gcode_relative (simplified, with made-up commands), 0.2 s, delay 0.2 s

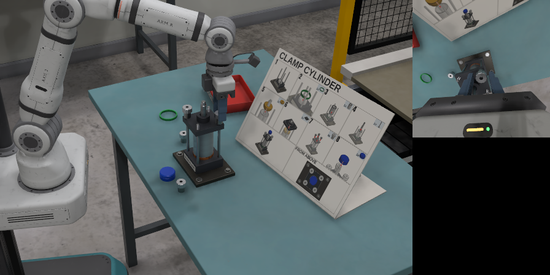R 553 -115 190, 1 0 -100, 12 -99 0, 35. Camera 336 -1386 1027, 12 81 -58, 99 -14 0

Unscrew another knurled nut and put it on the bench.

G91 G1 X0.0 Y0.0 Z0.0 A0.0 B0.1 C-25.2 S35.2
